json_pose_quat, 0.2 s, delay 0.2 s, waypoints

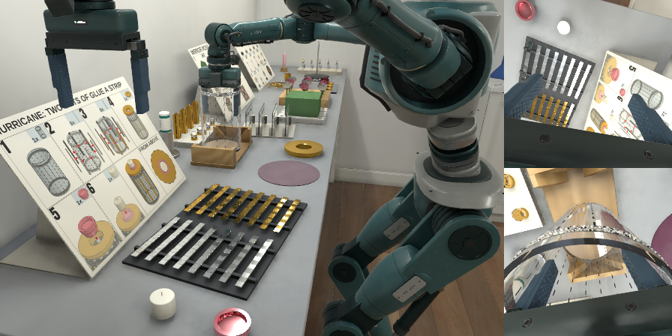R 549 -105 141, 1 0 -100, -100 0 -1, 82. L 522 497 316, 0 1 -100, 100 -1 0, 110. Base. Camera 183 996 459, 22 -89 -40, -97 -24 0
{"right": {"position": [0.549, -0.105, 0.141], "rotation": [0.002, -0.708, 0.706, -0.002], "gripper": 0.082}, "left": {"position": [0.522, 0.497, 0.316], "rotation": [0.003, -0.709, -0.705, -0.002], "gripper": 0.110}, "base": [0.000, 0.000, 0.000]}

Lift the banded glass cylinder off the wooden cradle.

{"right": {"position": [0.549, -0.105, 0.197], "rotation": [0.005, -0.708, 0.706, -0.004], "gripper": 0.110}, "left": {"position": [0.521, 0.498, 0.317], "rotation": [0.000, -0.710, -0.704, -0.001]}, "base": [-0.001, 0.000, 0.000]}
